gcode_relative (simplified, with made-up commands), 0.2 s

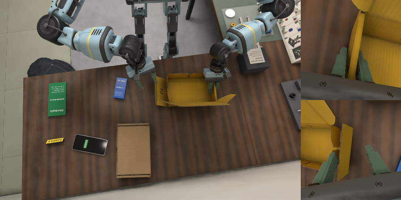R 502 -88 156, 37 29 -88, 28 -94 -20, 55. L 524 233 33, 64 -3 -77, -3 -100 1, 17. Base. Camera 810 -111 1008, -26 3 -96, 8 100 1

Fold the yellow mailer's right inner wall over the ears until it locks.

T1 G91 G1 X6.5 Y-19.7 Z-8.1 A9.2 B0.2 C-10.4 S55.3
